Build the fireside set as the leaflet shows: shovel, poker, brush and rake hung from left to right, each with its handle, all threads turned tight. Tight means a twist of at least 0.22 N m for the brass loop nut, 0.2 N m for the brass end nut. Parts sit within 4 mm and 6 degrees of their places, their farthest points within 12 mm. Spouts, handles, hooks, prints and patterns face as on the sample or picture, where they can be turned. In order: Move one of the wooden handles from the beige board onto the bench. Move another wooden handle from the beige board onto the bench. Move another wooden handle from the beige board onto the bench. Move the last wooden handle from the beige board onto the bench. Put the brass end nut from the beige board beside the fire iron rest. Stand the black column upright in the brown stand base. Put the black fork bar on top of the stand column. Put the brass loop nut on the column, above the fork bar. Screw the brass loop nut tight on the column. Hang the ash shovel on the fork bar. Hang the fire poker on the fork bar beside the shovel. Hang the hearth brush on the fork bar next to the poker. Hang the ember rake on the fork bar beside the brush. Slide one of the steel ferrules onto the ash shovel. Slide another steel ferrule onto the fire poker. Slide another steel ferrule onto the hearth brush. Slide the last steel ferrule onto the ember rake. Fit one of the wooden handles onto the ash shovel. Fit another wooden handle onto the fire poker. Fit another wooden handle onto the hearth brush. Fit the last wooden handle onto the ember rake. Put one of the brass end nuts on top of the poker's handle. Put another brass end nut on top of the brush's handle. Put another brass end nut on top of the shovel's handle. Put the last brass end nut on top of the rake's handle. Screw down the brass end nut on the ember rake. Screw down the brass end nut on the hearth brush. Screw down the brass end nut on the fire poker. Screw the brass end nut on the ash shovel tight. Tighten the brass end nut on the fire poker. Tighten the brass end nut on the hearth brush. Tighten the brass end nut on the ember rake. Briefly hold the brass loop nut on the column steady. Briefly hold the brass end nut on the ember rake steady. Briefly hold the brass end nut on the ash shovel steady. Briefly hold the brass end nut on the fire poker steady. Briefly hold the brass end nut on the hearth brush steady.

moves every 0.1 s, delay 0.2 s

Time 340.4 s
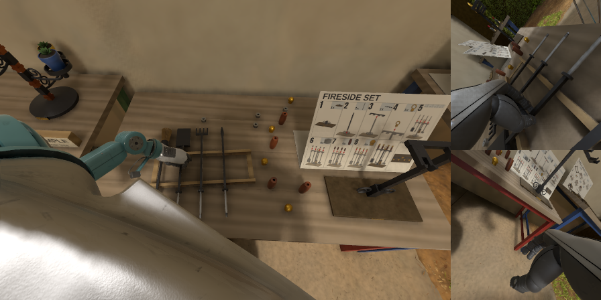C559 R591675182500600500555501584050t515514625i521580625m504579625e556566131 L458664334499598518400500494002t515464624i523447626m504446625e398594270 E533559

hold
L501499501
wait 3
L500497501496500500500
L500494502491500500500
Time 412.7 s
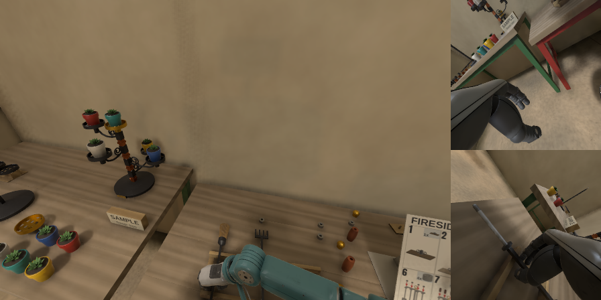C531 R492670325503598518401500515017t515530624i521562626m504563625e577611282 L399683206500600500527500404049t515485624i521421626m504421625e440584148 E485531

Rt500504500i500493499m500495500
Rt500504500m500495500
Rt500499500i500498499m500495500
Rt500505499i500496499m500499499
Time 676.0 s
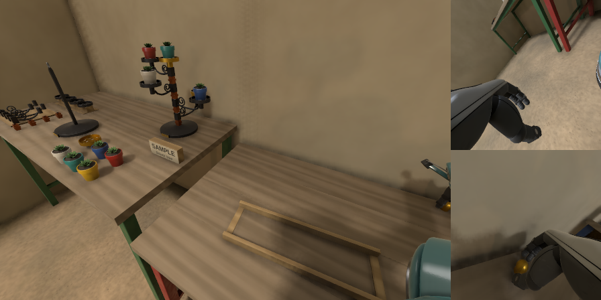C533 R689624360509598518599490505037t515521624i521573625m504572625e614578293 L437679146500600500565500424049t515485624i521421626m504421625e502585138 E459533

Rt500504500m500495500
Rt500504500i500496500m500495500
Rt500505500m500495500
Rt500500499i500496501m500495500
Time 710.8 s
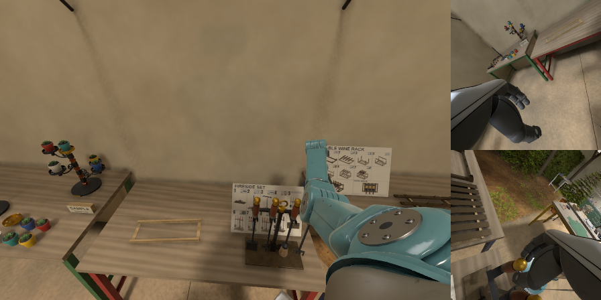C533 R594644383490598517550519416035t515522624i522572626m504572625e560595329 L408683179500600500565500424049t515485624i521421626m504421625e468587133 E459533

R500500502500443500500
R499500503500443500500e528513467
R499500503500442500500
R499500502500442501500
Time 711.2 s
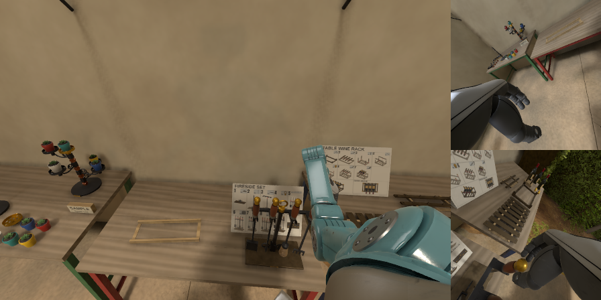C533 R594644383482598504597519482035t515522624i522572626m504572625e566605315 L408682179500600500565500424049t515485624i521421626m504421625e468587132 E459533

R499499501500443501500
R498500501500443500500
R498500501500442500500
R498499501500442501500
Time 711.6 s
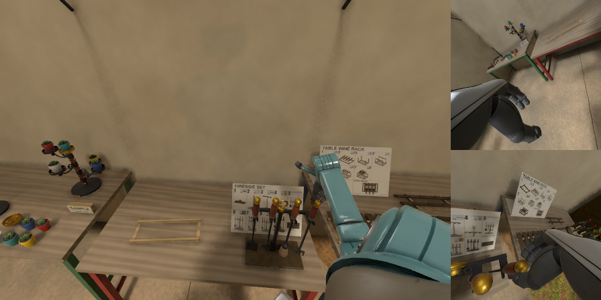C533 R593644384485598488577519561035t515522624i522572626m504572625e579607303 L408682179500600500565500424049t515485624i521421626m504421625e468587133 E459533

R499499500500443501500
R499500500500443501500
R499500499500443501500
R499499499500443501500
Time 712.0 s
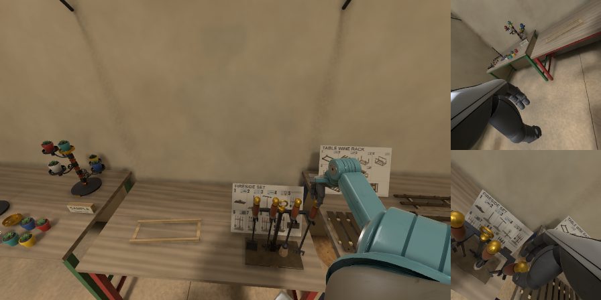C533 R592644383500598480505520598035t515522624i522572626m504572625e591601298 L408683179500600500565500424049t515485624i521421626m504421625e468587133 E459533

R500499499500442501500
R500499499500442501500
R500499498500442501500
R500500498500442500500
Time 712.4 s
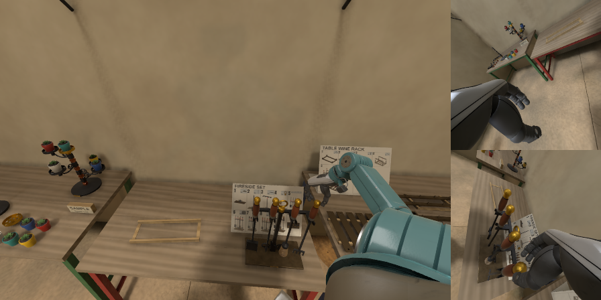C533 R592644383514598486430520569035t515522624i522572626m504572625e597591305 L408683179500600500565500424049t515485624i521421626m504421625e468587133 E459533

R501500498501442500500
R502499498501442500500
R502499498500442500500
R502500498500442500500
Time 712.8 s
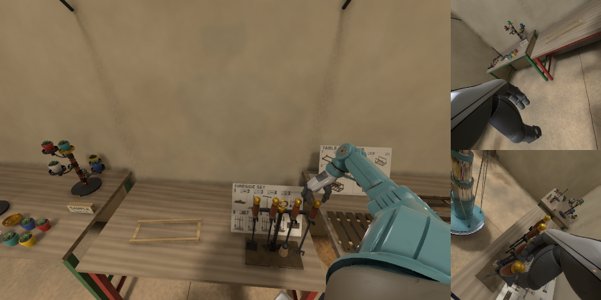C533 R593644382519598501402519493035t515522624i522572626m504572625e593581320 L408683179500600500565500424049t515485624i521421626m504421625e468587132 E459533

R502504499500442500500
R502507500500446500500t500503500i500497500m500498500
R501505500500466500500t500505500i500494500m500495500
R500502500500487499500t500505500
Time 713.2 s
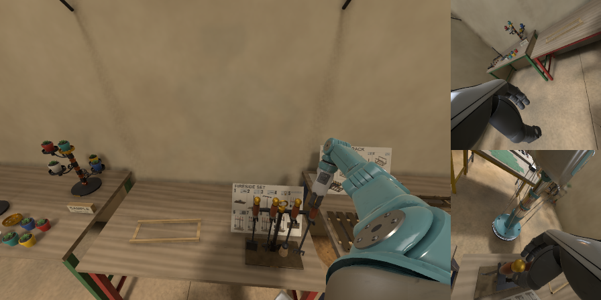C533 R593644382511598516440519422035t515522624i522572626m504572625e583576331 L408683179500600500565500424049t515485624i521421626m504421625e468587132 E459533

Rt500504500i500494500m500495500
R500501500500500500500t500504500i500494500m500495500
Rt500499500i500497500m500495500
Ri499500499m500495500
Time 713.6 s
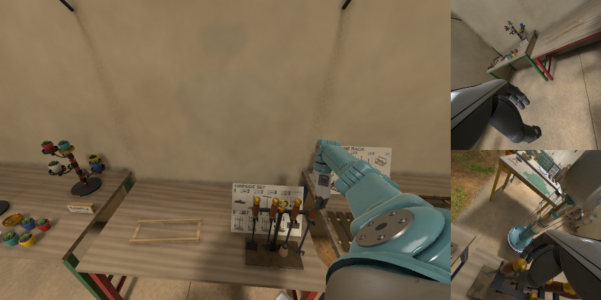C533 R593646382507598518466519408025t515527624i522566626m504567625e581576333 L408682179500600500565500424049t515485624i521421626m504421625e468587133 E459533

Rm500495500
Rm500495500
Rt500504500i500498500m500500499
Rt501508498i500495499m500500499
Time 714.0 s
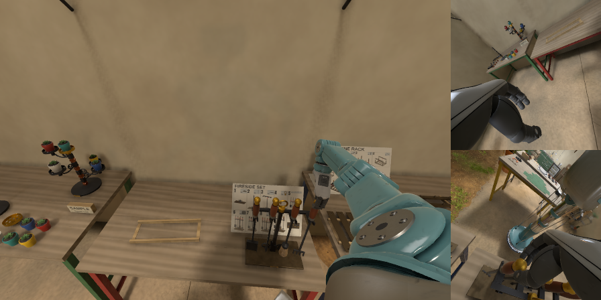C533 R593646382506598518466519408022t515525624i521565625m504561625e580576333 L408683179500600500565500424049t515485624i521421626m504421625e468587133 E459533

Ri500496499
R500500500500504500500t500507498i500495499m500498499
R499500500500524500500t500507498i500494498
R498500501500545500500t501508498
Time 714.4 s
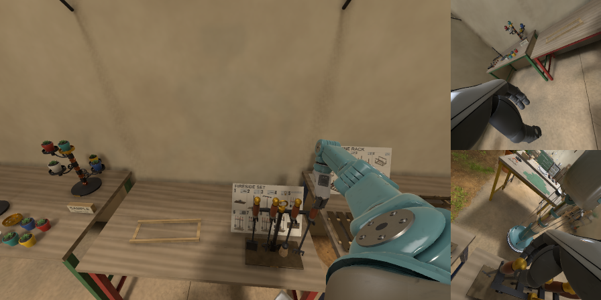C533 R593646382506598518466519408020t515528624i521565625m504561625e580576333 L408683179500600500565500424049t515485624i521421626m504421625e468587132 E459533

R498500501500555500500
R498500501500557500500t502509498i499494499m500498499
R498500501500558500500t503510498i499493499m500497499
R498500502500558501500t503512497i499492498
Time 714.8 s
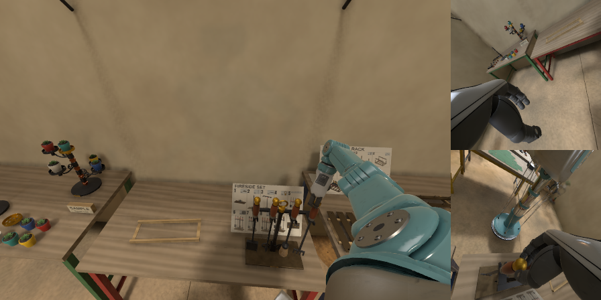C533 R593646382515598512424519438019t514528624i521564625m504560625e584577330 L408682179500600500565500424049t515485624i521421626m504421625e468587132 E459533

R498500502500558501500t503513497
R499500502500558500500
R499500502500558500500e510524462
R499500502501558500500
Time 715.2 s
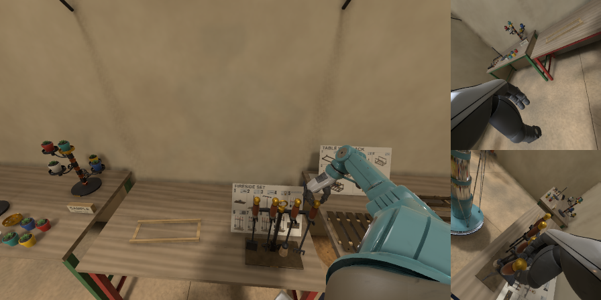C533 R593646383519598497403519516019t514527624i521563625m504559624e595584316 L408682179500600500565500424049t515485624i521421626m504421625e468587132 E459533

R500500502501558500500
R500500502500558500500
R500500502500558500500e487522484
R500500502501558500500
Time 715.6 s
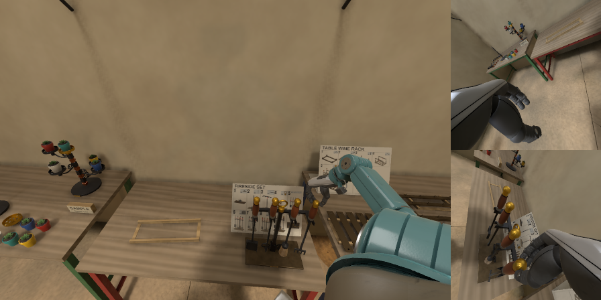C533 R593646383511598483448520583019t514528624i521563625m504559625e598592302 L408682179500600500565500424049t515485624i521421626m504421625e468587133 E459533

R500500501501558499500
R500501501500558499500
R501500501500558500500
R501500500500558500500
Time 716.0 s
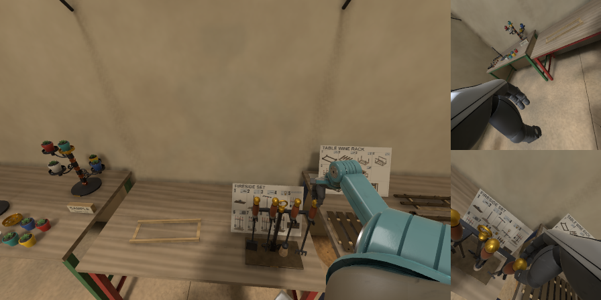C533 R593646383494598482528519594019t514528624i521564625m504559625e591601297 L408682179500600500565500424049t515485624i521421626m504421625e468587133 E459533

R500501499499558499500
R500500499499558499500
R499500498499558500500
R499500498499558500500
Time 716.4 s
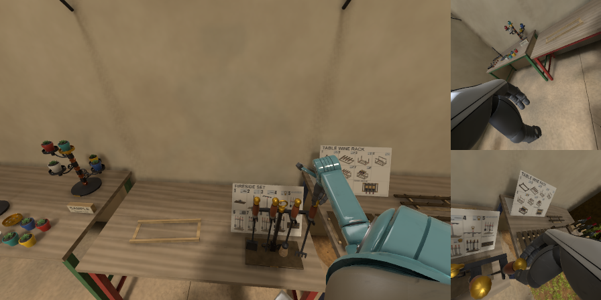C533 R594646384482598493589519541019t514528624i521564625m504559625e579606304 L408682179500600500565500424049t515485624i521421626m504421625e468587133 E459533

R498500498499558500500e474484536
R498500498499558499500
R498500498499558499500t504512497i500491497
R497500498499558500500
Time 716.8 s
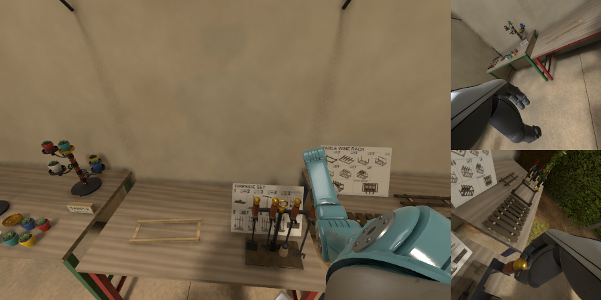C533 R594646383482598509590520460018t514528624i521564625m504559625e566603318 L408683179500600500565500424049t515485624i521421626m504421625e468587133 E459533

R497500499499558500500
R498500499500554500500
R498499499500534500500
Rt503510498i499493498m500499500
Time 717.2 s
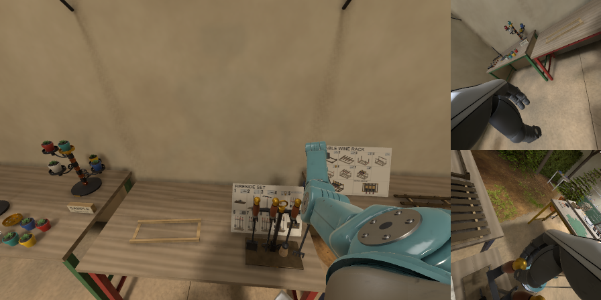C533 R594646383494598518529519406018t515528624i521563625m504559624e561591332 L408683179500600500565500424049t515485624i521421626m504421625e468587132 E459533

Rt502508498i499494498m500500501
R500500500500500500500
Rm500499499
hold
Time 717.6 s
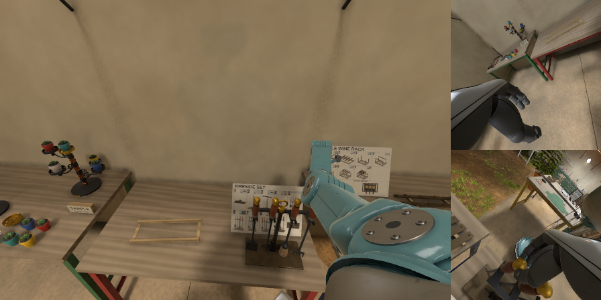C533 R593646383500598519500519402019t515528624i521564625m504560625e563586335 L408683179500600500565500424049t515485624i521421626m504421625e468587133 E459533

Rt502506499i500495499m500499499
Rt501502500i500498500m500500501
Rt500499500i500501500m500501501
Rt500499500i500501500
Rt500498500i500502500m500502500
Rt500498500i500502500m500503500
Rt500495500i500506500m500508500
Rt500496500i500506500m500510500
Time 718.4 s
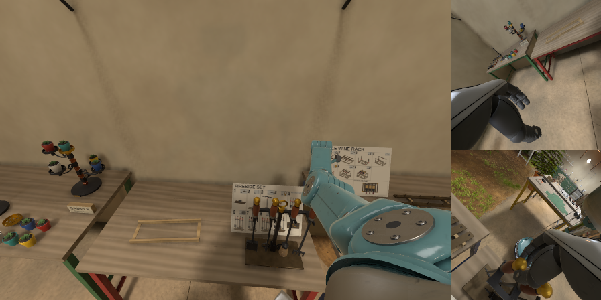C533 R593646383500598519500519402023t515526624i521566625m504561626e563586335 L408683179500600500565500424049t515485624i521421626m504421625e468587133 E459533

hold
Ri500501500
R501499500500496500500i500499500
R502496501500477500500
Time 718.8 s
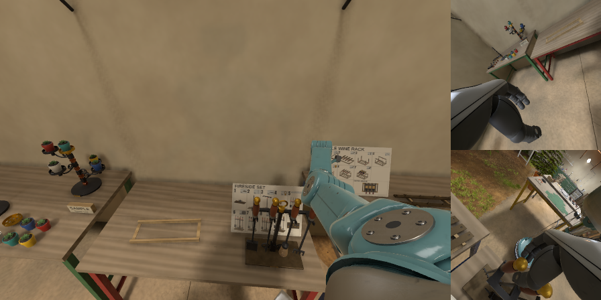C533 R593646383500598519500519402035t515522624i521573625m504571626e563586335 L408683179500600500565500424049t515485624i521421626m504421625e468587133 E459533

R502493502500455500500
R501495502500444500500
R500498501500442500500
R501500502500442500500
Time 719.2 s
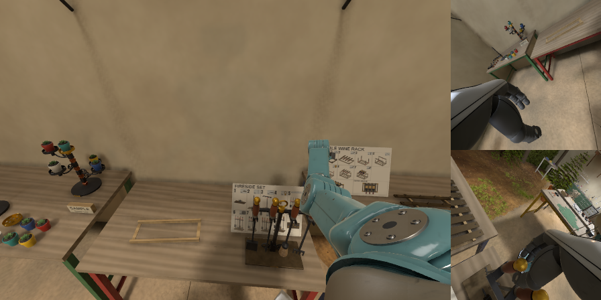C533 R594644383493598518532519407035t515522624i521572625m504572626e561591332 L408683179500600500565500424049t515485624i521421626m504421625e468587132 E459533

R501501503500442500500
R500501503500443500500
R499500502500443500500
R498500502500442501500
